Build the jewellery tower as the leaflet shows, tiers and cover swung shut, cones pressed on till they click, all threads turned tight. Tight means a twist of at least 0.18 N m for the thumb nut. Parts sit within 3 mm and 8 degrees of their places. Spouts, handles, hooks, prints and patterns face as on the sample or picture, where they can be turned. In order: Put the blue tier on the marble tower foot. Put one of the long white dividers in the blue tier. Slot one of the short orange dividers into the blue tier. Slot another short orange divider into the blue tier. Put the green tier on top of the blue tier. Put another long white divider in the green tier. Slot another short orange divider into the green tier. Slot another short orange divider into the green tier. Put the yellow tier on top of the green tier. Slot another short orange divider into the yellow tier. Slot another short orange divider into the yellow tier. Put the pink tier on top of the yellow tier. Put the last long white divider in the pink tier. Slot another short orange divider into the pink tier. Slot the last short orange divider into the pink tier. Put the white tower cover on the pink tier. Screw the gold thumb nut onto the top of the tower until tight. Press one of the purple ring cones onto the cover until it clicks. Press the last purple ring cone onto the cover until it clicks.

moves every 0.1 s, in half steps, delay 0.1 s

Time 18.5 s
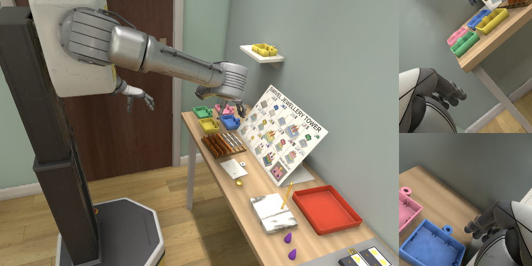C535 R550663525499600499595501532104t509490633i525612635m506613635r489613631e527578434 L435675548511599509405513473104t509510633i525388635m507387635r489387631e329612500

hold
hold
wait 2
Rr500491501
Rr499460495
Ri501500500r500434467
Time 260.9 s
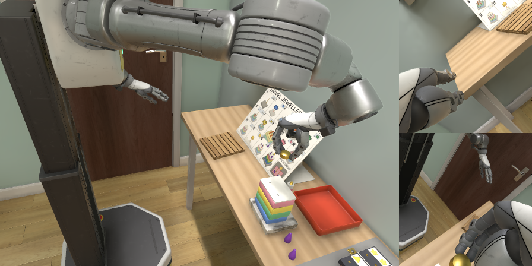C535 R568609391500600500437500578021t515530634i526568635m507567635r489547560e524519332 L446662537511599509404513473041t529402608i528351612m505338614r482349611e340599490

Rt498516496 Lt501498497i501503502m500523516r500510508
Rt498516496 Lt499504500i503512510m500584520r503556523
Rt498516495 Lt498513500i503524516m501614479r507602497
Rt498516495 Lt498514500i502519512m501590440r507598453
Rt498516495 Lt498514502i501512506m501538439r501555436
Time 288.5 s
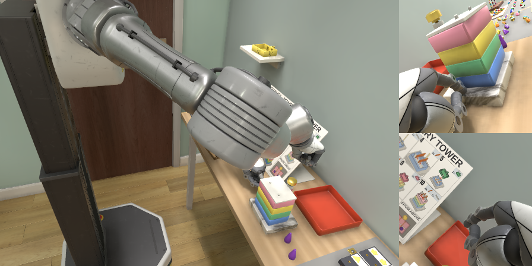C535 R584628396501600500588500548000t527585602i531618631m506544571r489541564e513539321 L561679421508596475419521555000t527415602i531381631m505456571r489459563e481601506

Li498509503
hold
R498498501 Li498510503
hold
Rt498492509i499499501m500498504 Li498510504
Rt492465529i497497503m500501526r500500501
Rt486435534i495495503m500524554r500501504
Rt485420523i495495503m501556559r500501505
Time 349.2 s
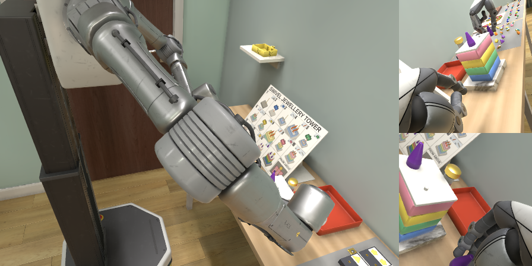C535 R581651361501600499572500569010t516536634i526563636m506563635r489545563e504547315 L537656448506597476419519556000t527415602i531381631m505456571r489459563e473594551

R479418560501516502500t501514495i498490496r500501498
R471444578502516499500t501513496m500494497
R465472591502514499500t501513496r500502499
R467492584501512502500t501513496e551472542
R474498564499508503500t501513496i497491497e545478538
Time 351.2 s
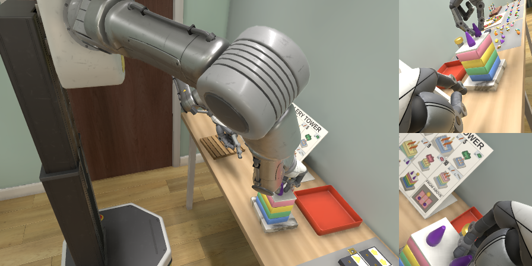C535 R571641387500600500583500556010t516537634i526563636m506563635r489547560e516528323 L537656448506597476419519556000t527415602i531381631m505456571r489459563e473594551

R496508501t499511497i498493498m500495498
Rt500513497i498492498
Rt499511497i498493498
Rt500514496
R498502501t500518494i498491497m500494497
R498506501t501527490i498487495m500489495r500499501
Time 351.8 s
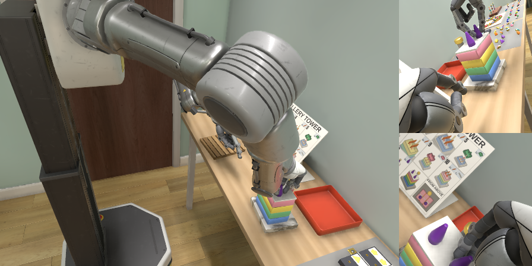C535 R571642387500600500583500556010t516536634i526562636m506562635r489547560e516529323 L537656448506597476419519556000t527415602i531381631m505456571r489459563e473594551

R498508501t502528488i497486494
R498512501t502529488
R499514503t501528488m499488494
R498520501t503529488r500500499
R498526501t503529488
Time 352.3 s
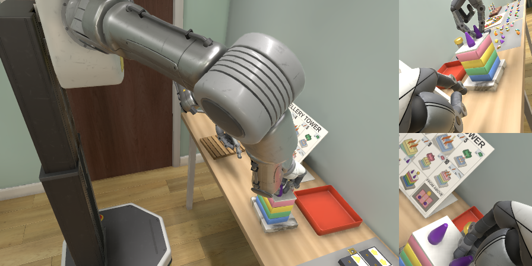C535 R571642387500600500583500556009t516536634i525561635m507562634r489546561e516530323 L536656448506597476419519556000t527415602i531381631m505456571r489459563e473594551

R498532501t503529489
R498536501t503529489
R497536499t503530488
Rt503530488
R497536499t503530488
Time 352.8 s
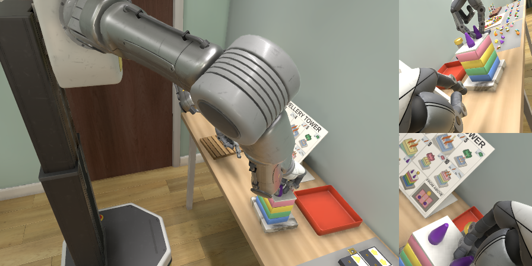C535 R571643387501600500583499556009t516535634i525560635m507561634r489546560e516531323 L536656448506597476419519556000t527415602i531381631m505456571r489459563e473594550

Rt503530489
R496534500t503528490i498489496m499490496
R496526500t503525492i498490497m500492497
R497518499t502523493i498491497m500493498
R497508499t502521494i498492498m500494498
R496500500t502520494
R496496501t502519494i499493497
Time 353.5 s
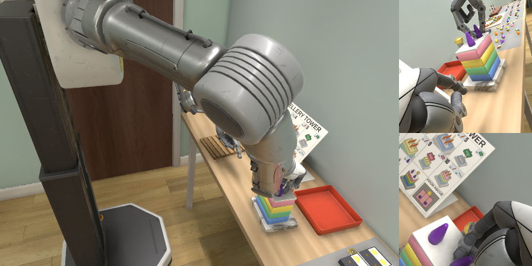C535 R571643387500600500583500556010t516535634i525560635m506561634r489546560e516530323 L537656448506597476419519556000t527415602i531381631m505456571r489459563e473594550

R498492501t502518495
Rt502517495m500495497
Rt502517495
Rt502516495
Rt502516495
Rt501512496i498494498m500496498
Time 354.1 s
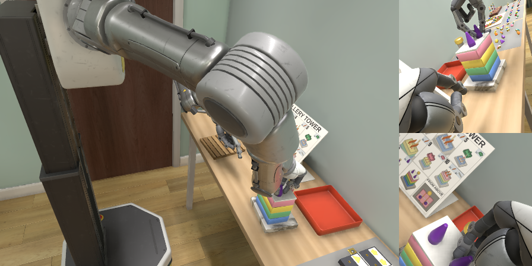C535 R571642387500600500583500556010t516536634i526562635m506562635r489546560e516529322 L537656448506597476419519556000t527415602i531381631m505456571r489459563e473594551

Rt500504499i499498499m500499499
Rt500499500i500501500m500501500
hold
Ri500501500m500502500
Rt500500499i500501500
Rt500498500i500503500m500503500
Rt499494499i500508500m500507500r500499503
R496498501t499491500i500511500m500510501r500498506
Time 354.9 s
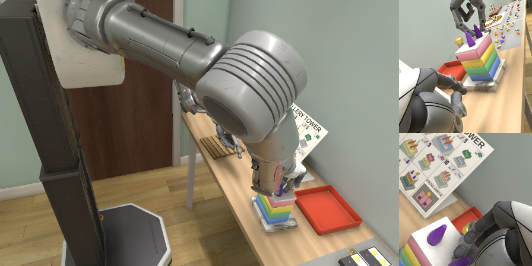C535 R571642387500600500583500556014t516533634i526563635m506564634r489546560e515529322 L537656448506597476419519556000t527415602i531381631m505456571r489459563e473594551

Rt499494500i500510500m500509501r500497507
Rr500498507
Rr500500505
Ri499501500r500500504
R498500501m501501500
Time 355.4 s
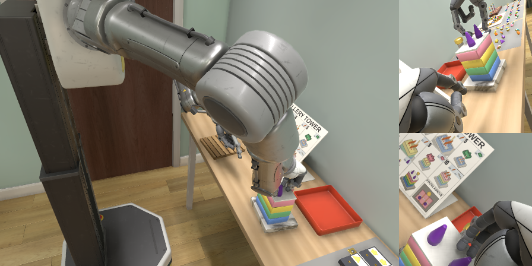C535 R571642387500600500583500556033t514525634i526575635m506575635r489543569e515529322 L537656448506597476419519556000t527415602i531381631m505456571r489459563e473594551

Rr500500501
hold
R496494501
R496472501
R496450500
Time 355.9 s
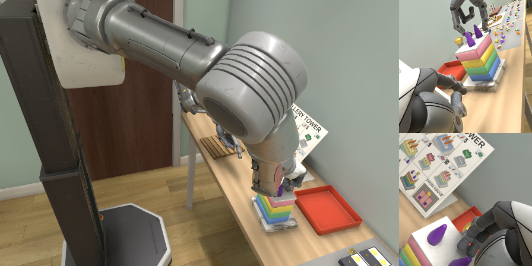C535 R571642387500600500583500556034t514525634i525576635m507576635r489543571e515529322 L537656448506597476419519556000t527415602i531381631m505456571r489459563e473594551

R484432491
R468426480e467434481
R453428469
R447434463
R455450468e440470468
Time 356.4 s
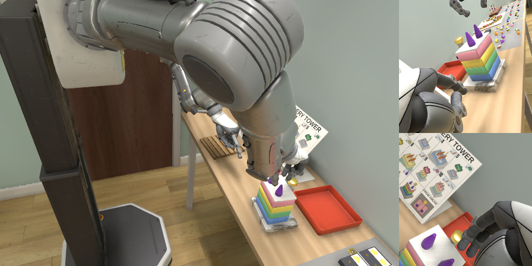C535 R566625383500600500583500556034t514525634i525576635m507576635r489543571e507514318 L537656448506597476419519556000t527415602i531381631m505456571r489459563e473594551

R468466478e454484475
R482484488e475492486
R492494497e495500498
R496498500e500502500
hold
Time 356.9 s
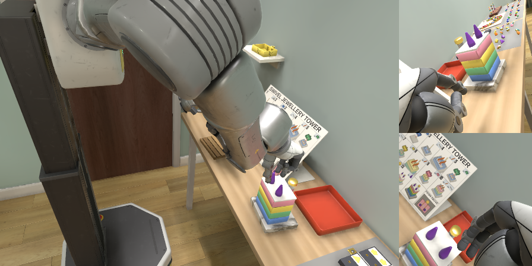C535 R559618378500600500583500556034t514525634i525576635m507576635r489543571e496510312 L537656448506597476419519556000t527415602i531381631m505456571r489459563e473594551

hold
hold
hold
hold
R499498503
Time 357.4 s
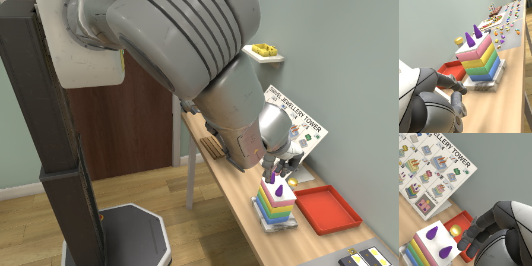C535 R559617377500600500583500556034t514525634i525576635m507576635r489543571e496510312 L537656448506597476419519556000t527415602i531381631m505456571r489459563e473594551

hold
hold
hold
hold
hold
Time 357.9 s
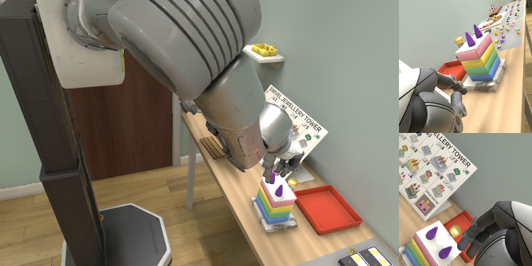C535 R559617377500600500583500556034t514525634i525576635m507576635r489543571e496510312 L537656448506597476419519556000t527415602i531381631m505456571r489459563e473594551

hold
hold
hold
hold
hold
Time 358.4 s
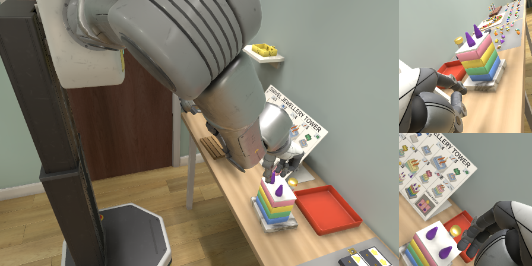C535 R559617377500600500583500556034t514525634i525576635m507576635r489543571e496510312 L537656448506597476419519556000t527415602i531381631m505456571r489459563e473594551

done
